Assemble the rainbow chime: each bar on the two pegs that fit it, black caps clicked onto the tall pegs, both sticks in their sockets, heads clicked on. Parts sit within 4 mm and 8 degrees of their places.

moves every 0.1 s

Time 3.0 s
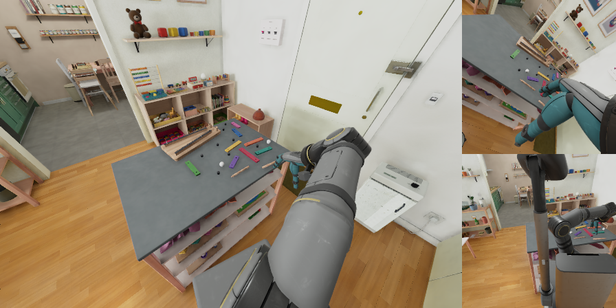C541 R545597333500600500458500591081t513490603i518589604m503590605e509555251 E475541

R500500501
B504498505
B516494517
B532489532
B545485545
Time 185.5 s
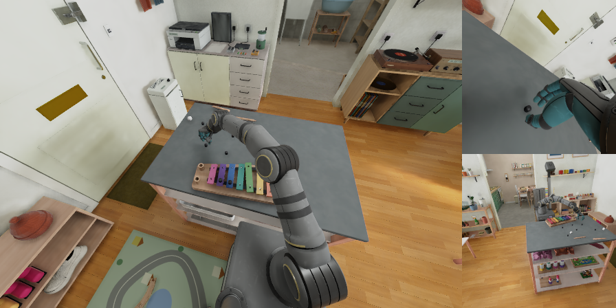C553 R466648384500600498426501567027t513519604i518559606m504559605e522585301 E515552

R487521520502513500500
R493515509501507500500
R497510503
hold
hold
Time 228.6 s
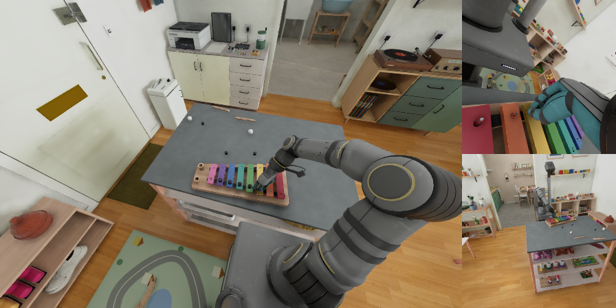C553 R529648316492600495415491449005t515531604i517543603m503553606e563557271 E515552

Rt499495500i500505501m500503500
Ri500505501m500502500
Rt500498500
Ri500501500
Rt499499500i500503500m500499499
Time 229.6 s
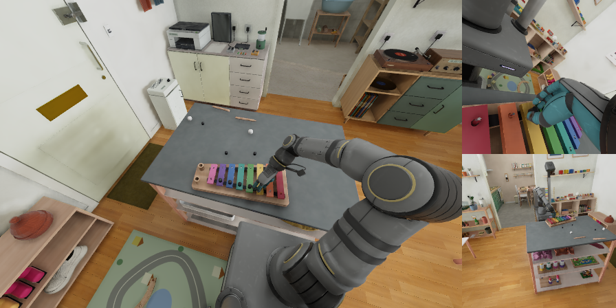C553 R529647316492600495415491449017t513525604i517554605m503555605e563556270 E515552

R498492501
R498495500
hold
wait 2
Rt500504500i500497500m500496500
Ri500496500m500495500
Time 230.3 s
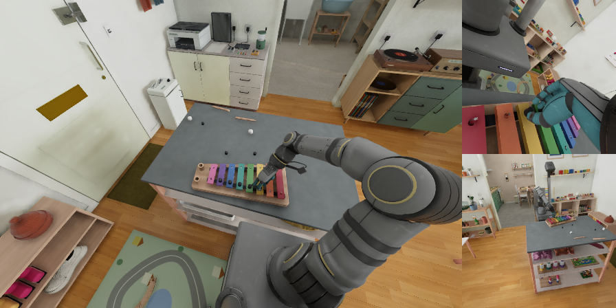C553 R529645317492600495415491449016t513525604i517553605m503554605e562556270 E515552

Rt500504500m500495500
Rt500504500i500496500m500495500
Rt500504500i501496500m500496500
Rt500502500i500499500m500499500
Rt501508497i500495498m500497498
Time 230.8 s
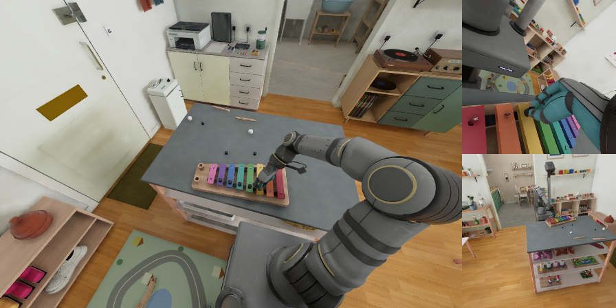C553 R529645317492600495415491449004t513531604i518548605m503547605e562556270 E515552

Rt499500500i500499500m500499500
R498502499t500507498i500496499m500497499
R498506499t501513495i499492497m501495498
R499510499t502518492i499488495m501494497
R499513499t500495502i500502501m500503501
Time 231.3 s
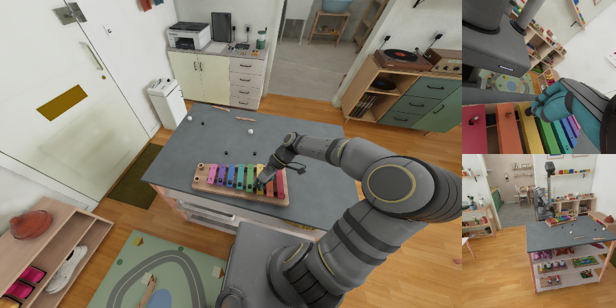C553 R529646317492600495415491449000t512538602i517545604m504542603e562556270 E515552

R498513499m499505503
R498513499500499499500t500493503
Rt500493502m499506504
hold
Rm499509507
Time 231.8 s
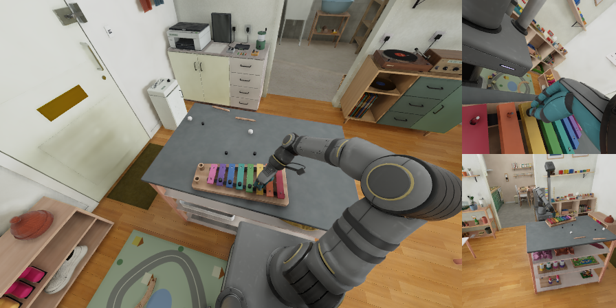C553 R529647317492600495415491448000t513533604i517546605m504541600e563557272 E515552

Rm500512507
R498507501
R498501500t500494501i500505500m500513506
R496492503500502500500t500489501i500510500m500514505
R491483510500504500500t500488500i500511500
R483479520501508499500t500492500m499513503
R475484534501512498500i500504500m500506500
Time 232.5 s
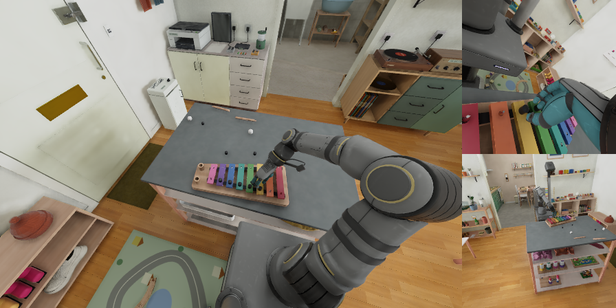C553 R527642320493600496413492452023t513521605i517557605m504556605e561556270 E515552

R468495546501515498500m500503500
R463504552501518498500
R462509554501519498500
R461510554501520498500
R462511554501520498500
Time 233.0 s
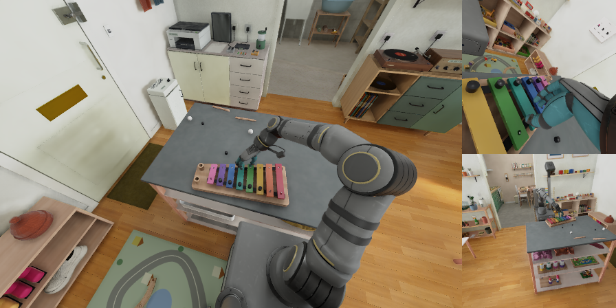C553 R513642342495600498403495475027t513520605i517559605m504559605e559563283 E515552

R462511554502520498500
R462512554502520497500
R462513554501520497500
R464515551501518497500
R468517545501515498500
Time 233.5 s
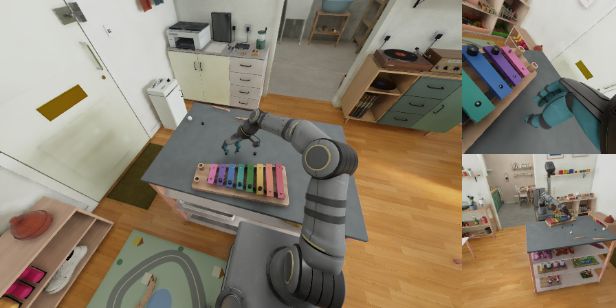C553 R498647365499600499400499503027t513520605i517559605m504559605e549574297 E515552

R475518534501512499500
R484519521501508499500
R492517510501505499500
R496512504
hold
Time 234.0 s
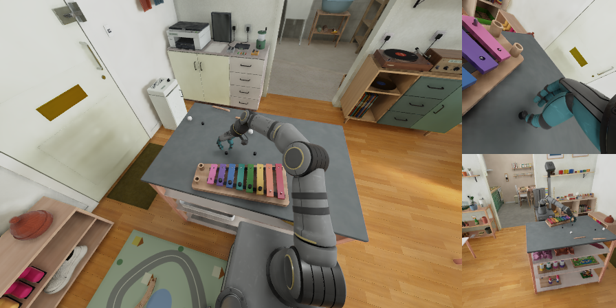C553 R492653375500600499401500515027t513520605i517559605m504559605e542583303 E515552

hold
R499501498
hold
hold
R499508499
R499515499
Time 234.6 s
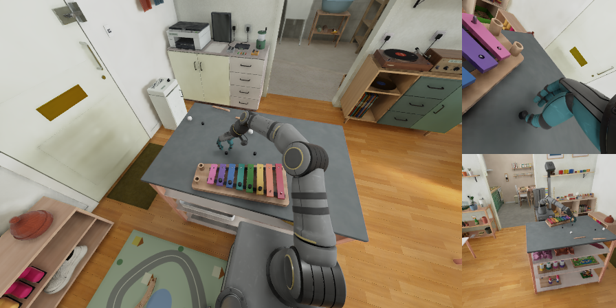C553 R491654375500600500401500515027t513520605i517559605m504559605e542583303 E515552

R500521499
R499520499
R499518498
R499514499
R499509498
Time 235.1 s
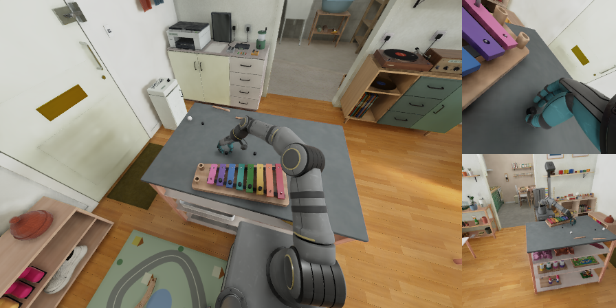C553 R492662375500600500401500515027t513520605i517559605m504559605e543587305 E515552

R499505499
hold
hold
hold
Rt500504500i500498500m500497500
Rt500507500i500496500m500495500
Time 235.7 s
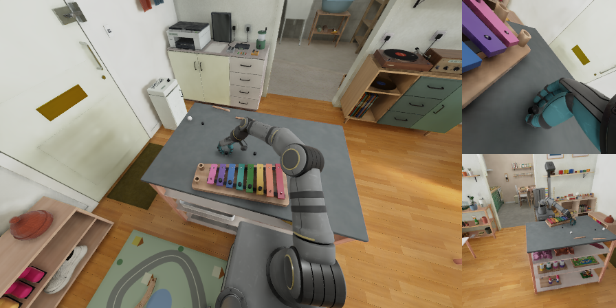C553 R492663375500600500401500515025t513520605i517558605m504558605e543587305 E515552

Ri500496500m500495500
Rt500506500i500496500m500495500
Rt500505500i500496500m500495500
Rt500505500i500496500m500495500
Rt500501500i500495500m500494500
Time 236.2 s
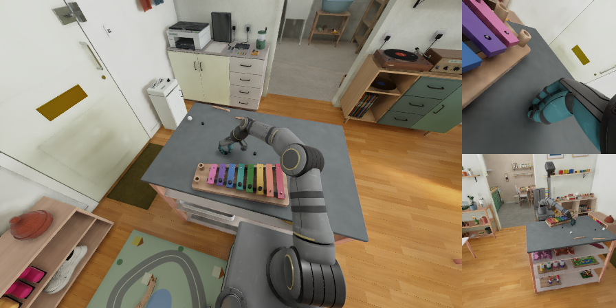C553 R492663375500600500401500515011t513528605i517552605m504551606e543587305 E515552

R499501498t500504498i500499499m500499499
Rt500508497i500497499m500499499
Rt501513496i500496498m500498498
R499499499i500494498m500496498
R499491498500499500500
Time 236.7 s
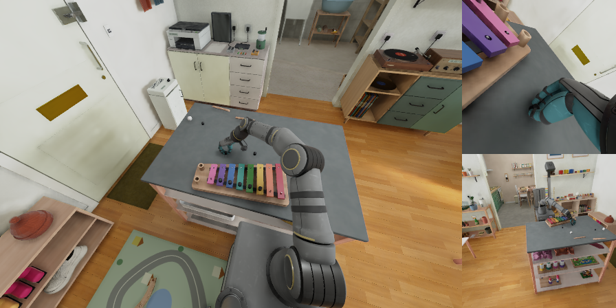C553 R492663375500600500401500515008t513530604i518552605m503551605e543587305 E515552

R501481495500498500500
R510471484500494500500
R520467472500490500500t500509497
R530470459500487500500
R536477451500485500500
